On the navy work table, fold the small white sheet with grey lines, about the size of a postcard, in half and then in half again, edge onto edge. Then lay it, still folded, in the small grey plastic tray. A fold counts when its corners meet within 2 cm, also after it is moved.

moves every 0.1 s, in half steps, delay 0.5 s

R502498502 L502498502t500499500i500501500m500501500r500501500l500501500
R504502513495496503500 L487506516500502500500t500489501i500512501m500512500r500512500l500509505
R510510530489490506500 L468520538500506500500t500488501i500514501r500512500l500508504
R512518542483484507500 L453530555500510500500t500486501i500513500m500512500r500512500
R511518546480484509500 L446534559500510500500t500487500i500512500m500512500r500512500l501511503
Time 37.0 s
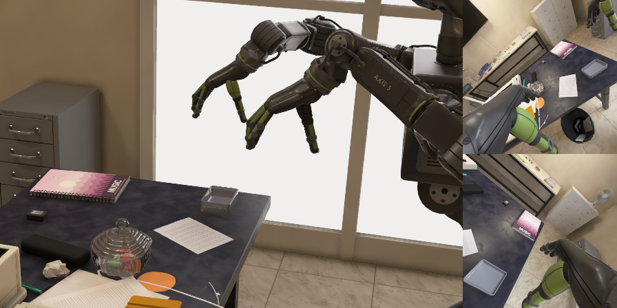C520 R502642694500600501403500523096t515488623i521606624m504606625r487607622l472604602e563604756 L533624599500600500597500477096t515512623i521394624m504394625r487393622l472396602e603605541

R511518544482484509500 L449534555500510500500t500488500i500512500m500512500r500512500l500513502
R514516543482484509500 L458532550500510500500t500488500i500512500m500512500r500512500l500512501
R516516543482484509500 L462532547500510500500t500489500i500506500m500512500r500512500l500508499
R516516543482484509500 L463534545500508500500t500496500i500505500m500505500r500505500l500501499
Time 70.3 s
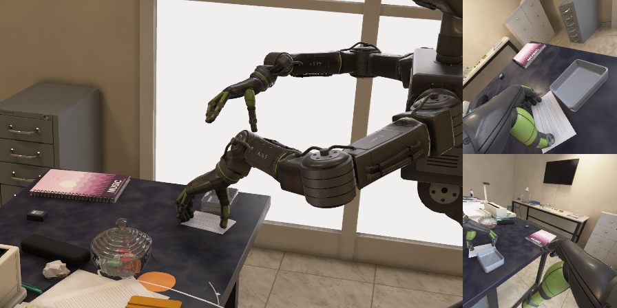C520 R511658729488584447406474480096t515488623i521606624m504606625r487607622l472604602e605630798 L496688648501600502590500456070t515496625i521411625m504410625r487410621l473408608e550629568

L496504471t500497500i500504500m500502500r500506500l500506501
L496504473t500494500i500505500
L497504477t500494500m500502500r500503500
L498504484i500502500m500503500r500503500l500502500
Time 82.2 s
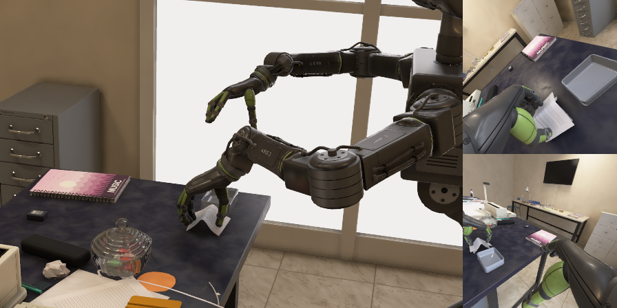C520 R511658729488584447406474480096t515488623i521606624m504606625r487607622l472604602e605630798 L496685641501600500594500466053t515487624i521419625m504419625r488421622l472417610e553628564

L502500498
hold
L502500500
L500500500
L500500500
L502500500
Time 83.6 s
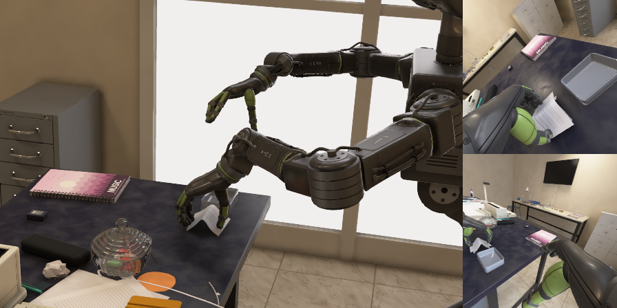C520 R511658729488584447406474480096t515488623i521606624m504606625r487607622l472604602e605630798 L496686641501600500594500466055t515488624i521418625m504418626r488418622l473415609e553628564

Lm500487500r500487500l501495499
Lm500487501l500489497
Lm500487500r499487499l499489497
Lm500491499r498487498l496490496
Lr498487497l496492496
Lr499487497l496492496
Lr499487496l497491495
Lr499487495l497491495
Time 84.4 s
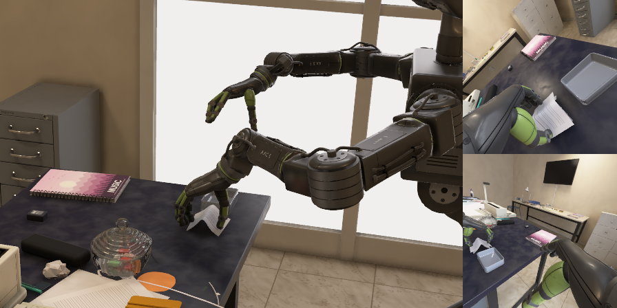C520 R511658729488584447406474480096t515488623i521606624m504606625r487607622l472604602e605630798 L496686641501600500594500466061t515488624i521418625m504406626r487406622l473408607e553628564

Lr499488494l498493495
Lr499488493l499495496
Lr499488493l499496497
Lr499489492l499496497
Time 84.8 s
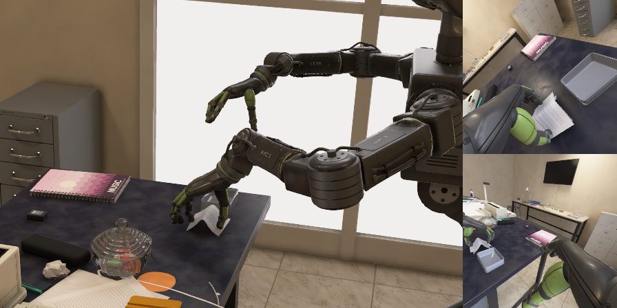C520 R511658729488584447406474480096t515488623i521606624m504606625r487607622l472604602e605630798 L496686641501600500594500466064t515488624i521418625m504399625r485390619l468396602e553628564

Lr499493495l499498498
L502492498502500498500r499495496l499498498
L503488496507500497500
L501486494517498495500r500497498l499498498
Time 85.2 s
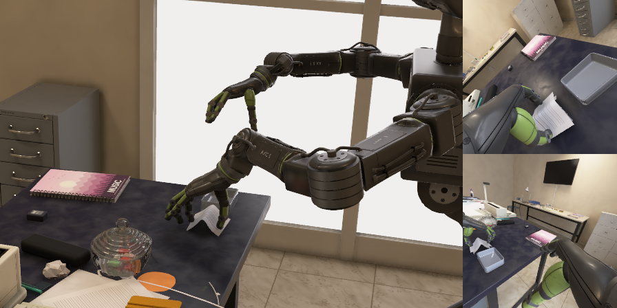C520 R511658729488584447406474480096t515488623i521606624m504606625r487607622l472604602e605630798 L496686641501600500594500466064t515488624i521418625m504399625r484374611l466390598e553628564

L501488492528496492500l499498498
L502490490532496491500r500498499l499498498
L501494494521498493500r500498499l499497497
Lr500498498l499497497
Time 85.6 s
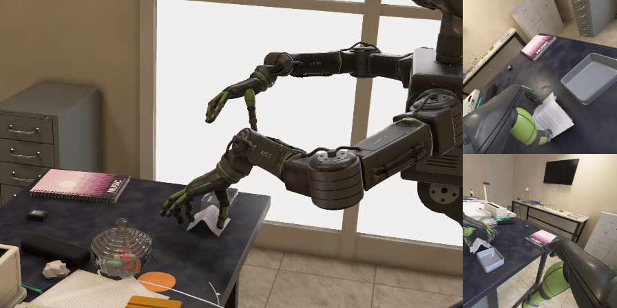C520 R511658729488584447406474480096t515488623i521606624m504606625r487607622l472604602e605630798 L496685641501600502594499466064t515488624i521418625m504399625r483364604l465386595e554628564

Lr500497498l499497497
Lr500498498l499497497
L502498498507500497500r500498498l499498497
L501498496517498495500r500497497l500498498
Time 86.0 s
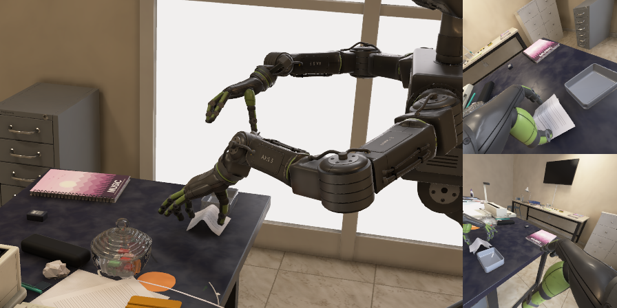C520 R511658728488584447406474480096t515488623i521606624m504606625r487607622l472604602e605630798 L496683640507598520595500468064t515488624i521418625m504399625r483361602l464384593e559628559

L501498492523498493500r500498499l500498497
L501498492526498492500r500499499l499498497
L501498494530498490500
L501500494532496491500r500499499
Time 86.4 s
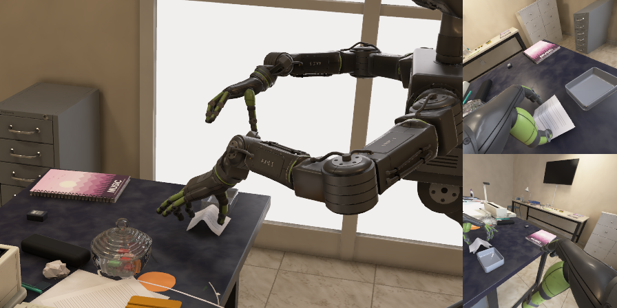C520 R511658729488584447406474480096t515488623i521606624m504606625r487607622l472604602e605630798 L496683640508597523595500467064t515488624i521418625m504399625r483358600l462379588e559628559

L501504492534496489500r500499499
L501504492534498489500
L501504494532496491500
L502506498530496490500
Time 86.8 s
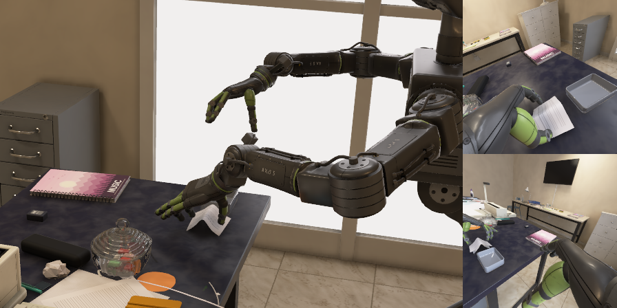C520 R511658728488584447406474480096t515488623i521606624m504606625r487607622l472604602e605630798 L496683640513591539595500469064t515488624i521418625m504399625r483356598l462377585e563628556

L502504498521498493500
hold
hold
hold
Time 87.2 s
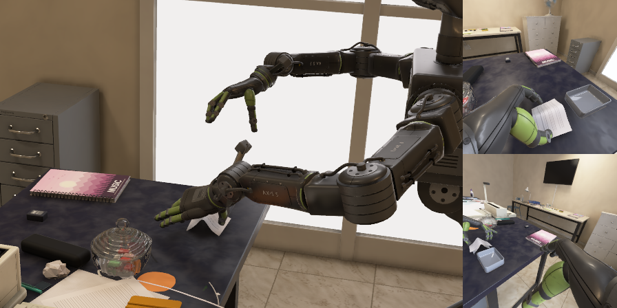C520 R511658728488584447406474480096t515488623i521606624m504606625r487607622l472604602e605630798 L496683639518578560596500471064t515488624i521418625m504399625r483355597l461377585e567631554

hold
hold
hold
hold
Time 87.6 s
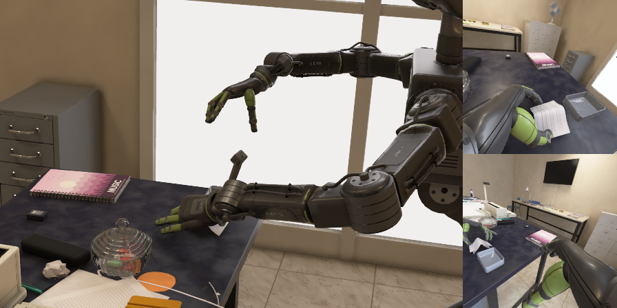C520 R511658728488584447406474480096t515488623i521606624m504606625r487607622l472604602e605630798 L496684639520569569596500472064t515488624i521418625m504399625r483355597l461377585e568633554

Lt501494500i500506500m500508500
Lt501487500i502503501
Lt500488500i502503501m499505501
Lt500489500i501503501m498503502
Lt501490500m498503502
Lt501491500i500503501
Lt501492500i500503501m500503502
Lt501493500i500503500m500504501
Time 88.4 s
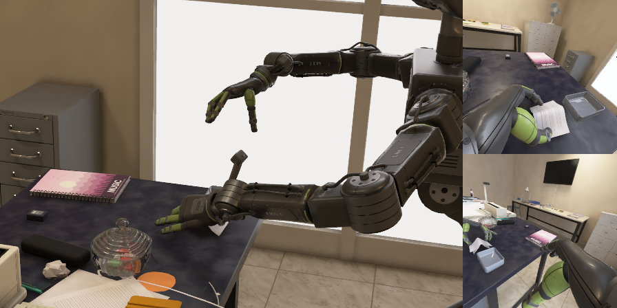C520 R511658728488584447406474480096t515488623i521606624m504606625r487607622l472604602e605630798 L496684639520569569596500472051t516480624i522422626m504406625r483355597l461377585e568633554

Li500503500m500505501
Li500503500m500506500
Li500503500m500505500
Lt500499500i499503500m501505500
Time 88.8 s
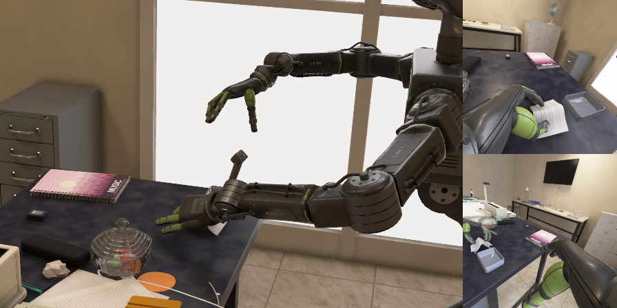C520 R511658728488584447406474480096t515488623i521606624m504606625r487607622l472604602e605630798 L496684639520569569596500472036t517468624i523425627m502409627r483355597l461377585e568633554

Li499503500m501505500
Lt500498499i500503500m500505500
Li500503500m500505500
Li500503500m500505500
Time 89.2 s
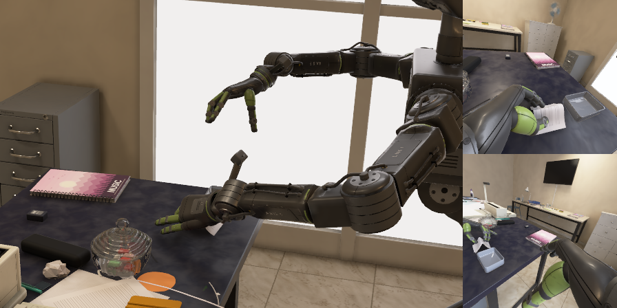C520 R511658728488584447406474480096t515488623i521606624m504606625r487607622l472604602e605630798 L496684639520569569596500472026t518463624i523429627m502415628r483355597l461377585e568633554

Li500504500m500505500
Li500504500m500505500
Li499505499m500505500
Li499506499m501505500
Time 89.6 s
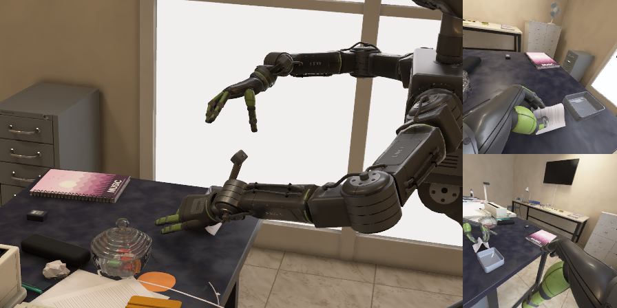C520 R511658728488584447406474480096t515488623i521606624m504606625r487607622l472604602e605630798 L496684639520569569596500472020t518462624i522432627m503421628r483355597l461377585e568633554

Li499506499m501505500
Lt501499500i500505499m501506499
Li500506499m500506499
Lm500506499
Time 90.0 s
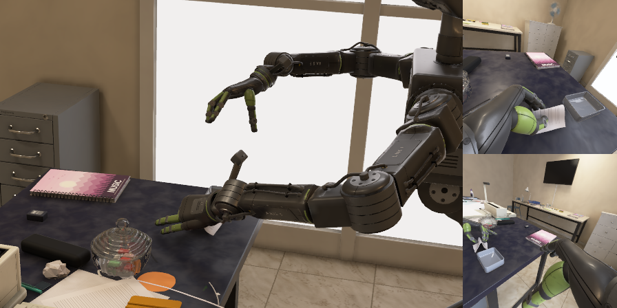C520 R511658728488584447406474480096t515488623i521606624m504606625r487607622l472604602e605630798 L496684639520569569596500472014t518461624i522436628m503428628r483355597l461377585e568633554

Li499504499m500506499
Lm500506498
Lm500506498
hold
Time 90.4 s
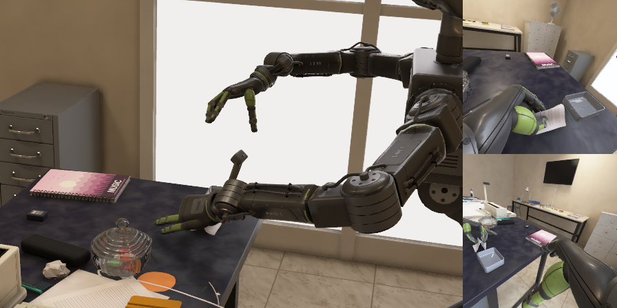C520 R511658728488584447406474480096t515488623i521606624m504606625r487607622l472604602e605630798 L496684639520569569596500472009t517462624i522441627m504434628r483355597l461377585e568633554

Lm501503499
hold
hold
L502494502
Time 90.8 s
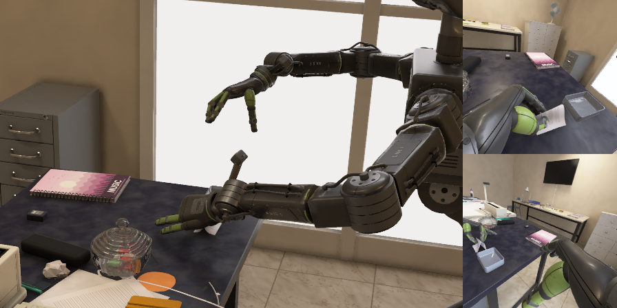C520 R511658728488584447406474480096t515488623i521606624m504606625r487607622l472604602e605630798 L496684639520569569596500472005t518462624i521443626m504442626r483355597l461377585e568633554

L502488502
L502482500
L502480498
L502478500
L502476500
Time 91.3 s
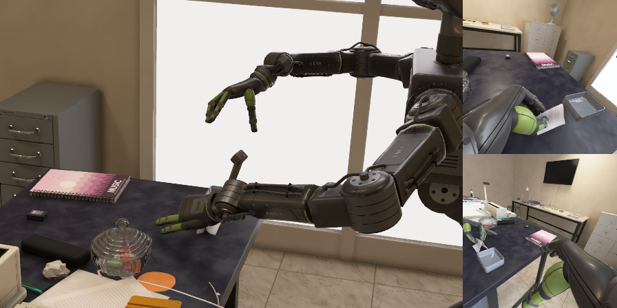C520 R511658728488584447406474480096t515488623i521606624m504606625r487607622l472604602e605630798 L496684639520569569596500472004t518463624i521443626m504444626r483355597l461377585e568633554

L502476500
L502480500
hold
L500494500
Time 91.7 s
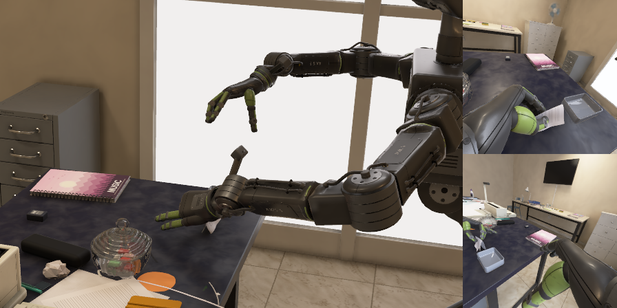C520 R511658728488584447406474480096t515488623i521606624m504606625r487607622l472604602e605630798 L496681639520569569596500472004t518463624i521443626m504445625r483355597l461377585e568632553

hold
hold
Lr501506506l502501502
Lr502506506l504501502
